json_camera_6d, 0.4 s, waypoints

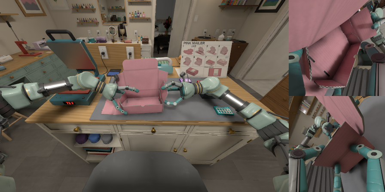R 106 -13 522, -98 15 15, 22 64 74, 69, tips 0 -41 144, 37 26 145, -34 23 143. L -83 17 552, 84 37 40, 54 -59 -60, 142, tips 0 75 147, 72 -43 143, -73 -38 144. Base. Head 1 41. Camera 1310, 0 -75 -66
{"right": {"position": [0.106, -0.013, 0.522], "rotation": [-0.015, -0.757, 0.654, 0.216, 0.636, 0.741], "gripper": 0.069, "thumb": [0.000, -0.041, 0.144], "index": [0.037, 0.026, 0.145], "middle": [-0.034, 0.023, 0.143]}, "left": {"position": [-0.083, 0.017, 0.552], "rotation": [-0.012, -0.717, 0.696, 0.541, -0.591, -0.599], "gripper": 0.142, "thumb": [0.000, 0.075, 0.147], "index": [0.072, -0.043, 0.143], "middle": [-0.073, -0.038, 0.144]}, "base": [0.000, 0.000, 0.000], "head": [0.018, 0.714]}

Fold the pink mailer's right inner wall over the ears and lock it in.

{"right": {"position": [0.101, -0.013, 0.521], "rotation": [-0.026, -0.756, 0.654, 0.204, 0.636, 0.744], "gripper": 0.071, "thumb": [0.000, -0.043, 0.145], "index": [0.040, 0.024, 0.147], "middle": [-0.037, 0.022, 0.145]}, "left": {"position": [-0.080, 0.023, 0.557], "rotation": [-0.007, -0.708, 0.706, 0.526, -0.603, -0.600], "gripper": 0.129, "thumb": [0.000, 0.075, 0.146], "index": [0.015, -0.035, 0.145], "middle": [-0.011, -0.041, 0.143]}, "base": [0.000, 0.000, 0.000], "head": [0.018, 0.714]}
